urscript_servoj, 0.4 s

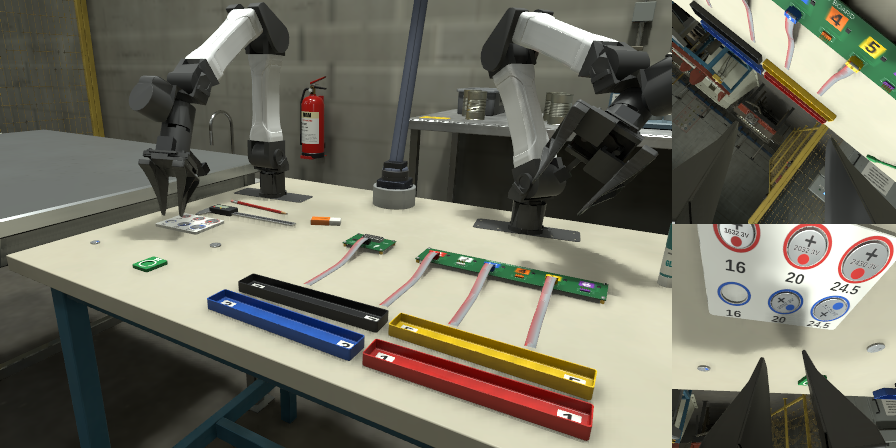R joints -5 -2 127 26 78 -26, 389 -314 44, 49 16 -86, -40 92 -6, 31. L joints -47 -29 138 42 33 -23, 291 350 135, 79 -38 -48, 12 86 -49, 75. Camera 1053 342 304, -86 -40 -31, -43 90 1
servoj([-0.0906, -0.0375, 2.2205, 0.4520, 1.3655, -0.4601]) # right
rq_move(150) # right
servoj([-0.8146, -0.5103, 2.4106, 0.7338, 0.5773, -0.3950]) # left
rq_move(0) # left

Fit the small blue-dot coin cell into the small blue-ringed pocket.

servoj([-0.2031, 0.3142, 1.7482, 0.8152, 1.2510, -1.0349]) # right
rq_move(149) # right
